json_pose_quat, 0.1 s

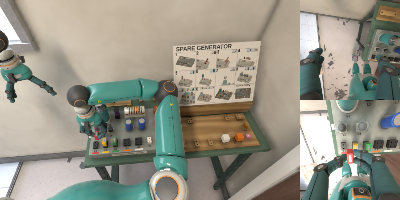R 380 2 964, 0 -1 -100, -8 -100 1, 9, tips 0 -13 144, 12 13 146, -12 13 146. L 507 216 1110, 0 0 -100, 0 -100 0, 126, tips 0 75 145, 12 -74 147, -12 -74 147. Base. Camera -43 -159 1621, 65 -10 -75, -17 -99 -1
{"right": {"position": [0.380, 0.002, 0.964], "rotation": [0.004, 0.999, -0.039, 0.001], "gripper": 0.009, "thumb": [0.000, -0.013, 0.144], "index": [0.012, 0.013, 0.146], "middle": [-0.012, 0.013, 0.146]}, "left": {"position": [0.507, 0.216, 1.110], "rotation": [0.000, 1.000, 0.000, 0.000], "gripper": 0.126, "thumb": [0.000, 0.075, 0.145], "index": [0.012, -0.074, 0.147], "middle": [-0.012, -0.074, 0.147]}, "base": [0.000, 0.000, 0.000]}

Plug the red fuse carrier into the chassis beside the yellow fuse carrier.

{"right": {"position": [0.383, 0.020, 0.944], "rotation": [0.000, 0.999, -0.037, 0.002], "gripper": 0.000, "thumb": [0.000, 0.016, 0.126], "index": [0.012, -0.011, 0.134], "middle": [-0.012, -0.011, 0.134]}}
